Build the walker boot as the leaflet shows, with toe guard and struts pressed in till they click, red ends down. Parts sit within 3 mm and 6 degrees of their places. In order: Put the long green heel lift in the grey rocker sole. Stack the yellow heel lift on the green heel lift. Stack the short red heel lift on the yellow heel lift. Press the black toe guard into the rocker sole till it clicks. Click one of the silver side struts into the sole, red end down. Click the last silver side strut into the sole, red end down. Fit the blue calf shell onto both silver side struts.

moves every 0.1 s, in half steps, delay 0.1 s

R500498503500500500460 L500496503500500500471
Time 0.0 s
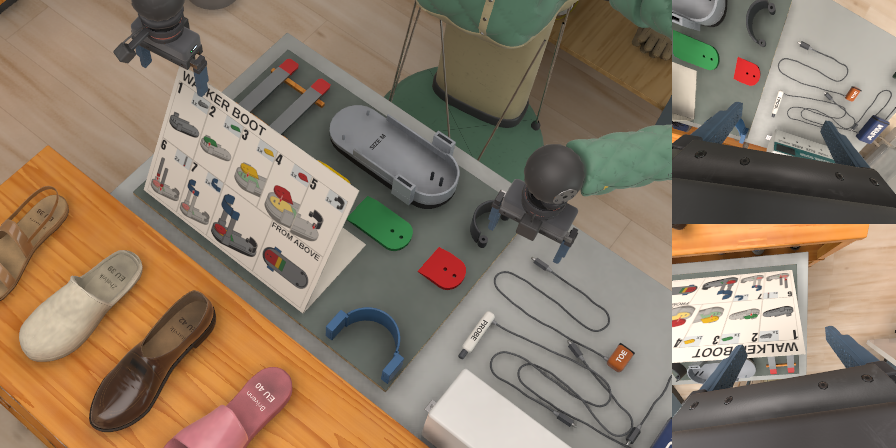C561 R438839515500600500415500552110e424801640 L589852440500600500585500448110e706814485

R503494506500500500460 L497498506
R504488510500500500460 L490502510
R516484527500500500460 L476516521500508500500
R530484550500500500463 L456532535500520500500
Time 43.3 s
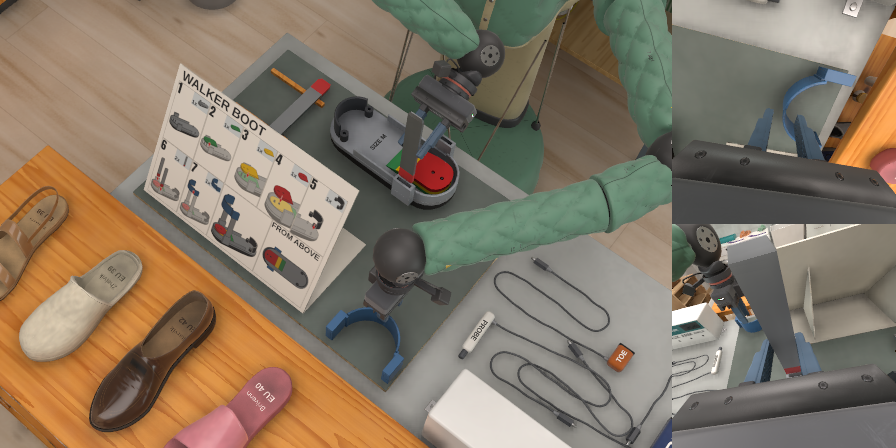C561 R544864493441542431424500565031e479775577 L534894427500600500435500424031e654830469

hold
R497498506
R496498507
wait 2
R500496503
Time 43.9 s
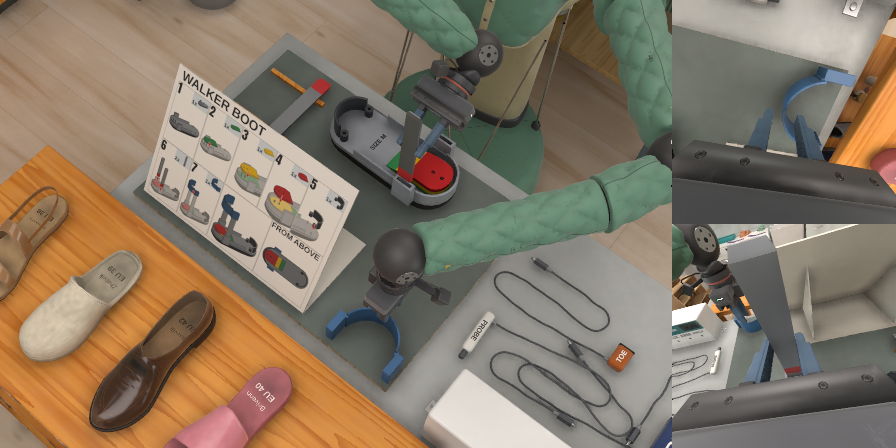C561 R543864493441542431424500565031e478775578 L534894427500600500435500424031e654830469

hold
R500498503
R500500503
R500504503
R501506504
R501512504
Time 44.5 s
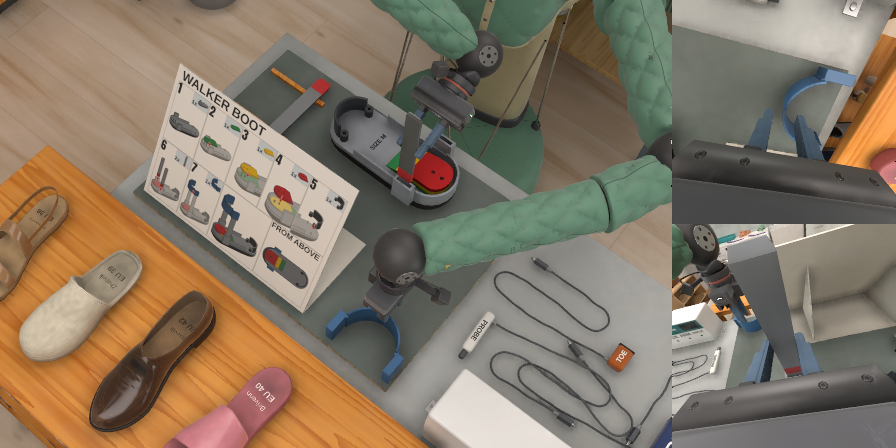C561 R543865493441542431424500565031e479775577 L534894427500600500435500424031e654830469

R500518503
R500522503
R500522503
R499522504
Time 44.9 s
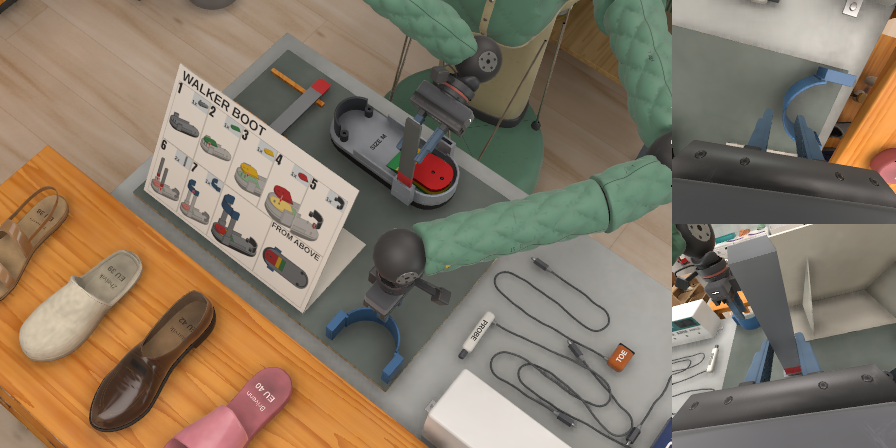C561 R543869493441542431424500565031e479778575 L534894427500600500435500424031e654830469

R499522504
R500520503
R500518503
R500512503
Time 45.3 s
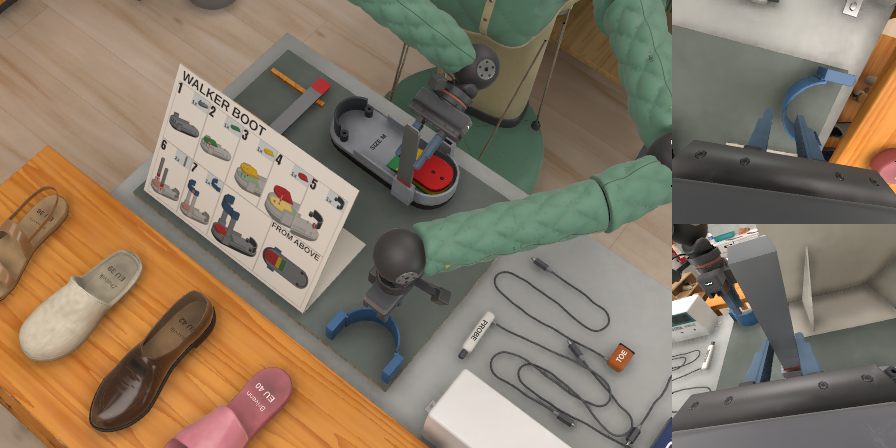C561 R543875493441542431424500565031e479781572 L534894427500600500435500424031e654830469

R500508503
R499510504
R499514504
hold
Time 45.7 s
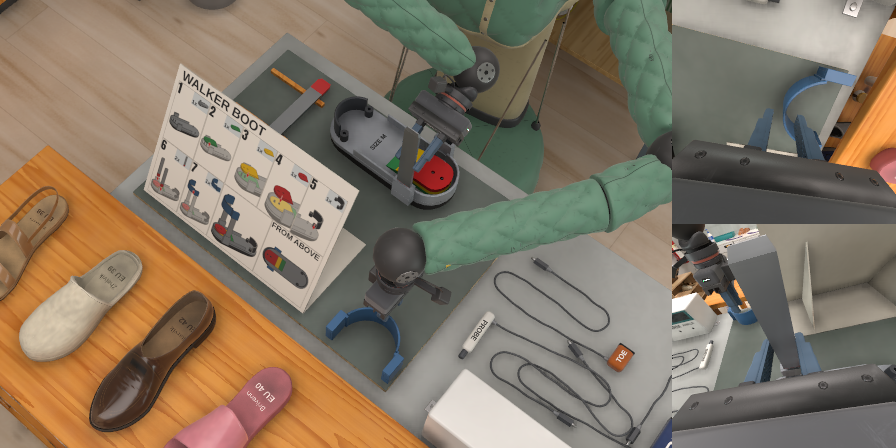C561 R543876493441542431424500565031e480782571 L534894427500600500435500424031e654830469

hold
R499510504
R499506504
R499500504
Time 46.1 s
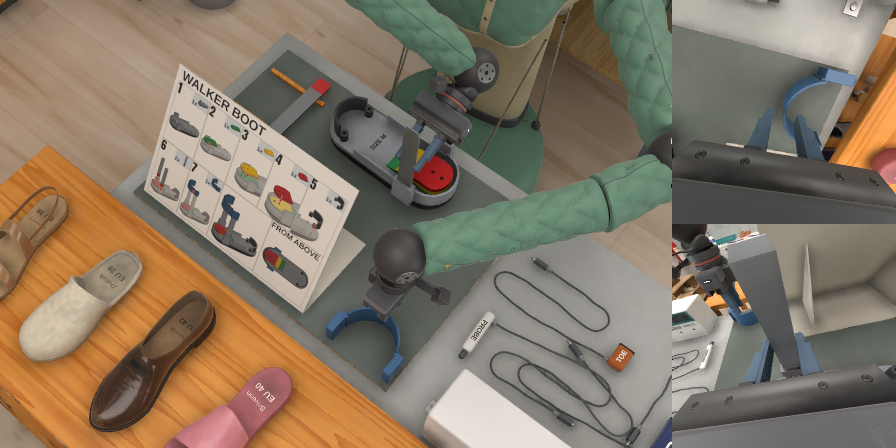C561 R543876493441541430424500565031e480782571 L534894427500600500435500424031e654831469

R499494504
R499492504
hold
R501490504
